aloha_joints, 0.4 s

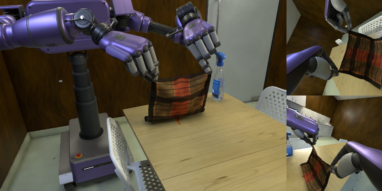R joints 92 6 -82 80 59 -47 56, 848 272 993, 3 41 -91, 83 49 25, 0, tips 27 68 216, 29 94 218, 12 79 110, -18 75 98, -39 73 89. L joints 45 61 -23 115 49 -64 -5, 848 541 993, 46 28 -84, -79 56 -25, 0, tips 25 -71 219, 28 -94 221, 11 -78 110, -17 -75 98, -39 -73 89. Torso joints 366. Camera 1632 -2 1272, -88 26 -40, 31 95 -6
[0.790, 1.070, -0.408, 2.004, 0.855, -1.116, -0.083, 0.00, 0.025, -0.071, 0.219, 0.028, -0.094, 0.221, 0.011, -0.078, 0.110, -0.017, -0.075, 0.098, -0.039, -0.073, 0.089, 1.609, 0.110, -1.439, 1.396, 1.024, -0.823, 0.981, 0.00, 0.027, 0.068, 0.216, 0.029, 0.094, 0.218, 0.012, 0.079, 0.110, -0.018, 0.075, 0.098, -0.039, 0.073, 0.089, 0.366]

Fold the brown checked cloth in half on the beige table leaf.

[0.796, 0.994, -0.451, 1.899, 0.794, -1.047, -0.133, 0.00, 0.027, -0.088, 0.213, 0.031, -0.076, 0.215, 0.011, -0.078, 0.110, -0.018, -0.075, 0.098, -0.038, -0.073, 0.089, 1.564, 0.077, -1.446, 1.267, 1.031, -0.743, 0.894, 0.00, 0.027, 0.075, 0.213, 0.030, 0.086, 0.215, 0.012, 0.078, 0.110, -0.018, 0.075, 0.097, -0.038, 0.073, 0.089, 0.366]
